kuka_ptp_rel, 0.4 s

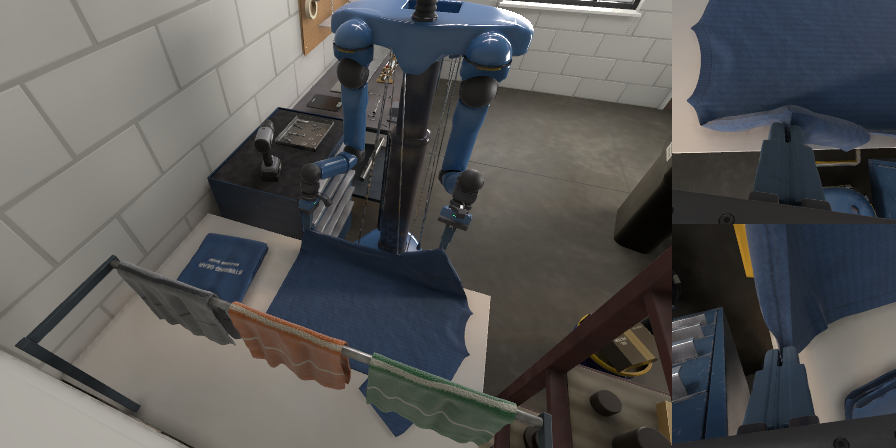R joints 14 -10 123 5 -95 78, 423 -281 914, 31 0 -95, 95 0 31, 2. L joints 11 -7 140 12 -101 164, 448 242 1037, 54 -10 -84, -18 -98 0, 3. Torso joints 736. Base. Camera 1222 168 1902, -63 -26 -74, -36 93 -2

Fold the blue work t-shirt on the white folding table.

R: PTP_REL {A1 -0.07, A2 0.64, A3 -0.58, A4 -0.04, A5 -0.66, A6 0.10}
R: GRIP(2.8)
L: PTP_REL {A1 -0.27, A2 0.52, A3 -0.60, A4 -0.29, A5 -0.43, A6 0.17}
L: GRIP(2.5)
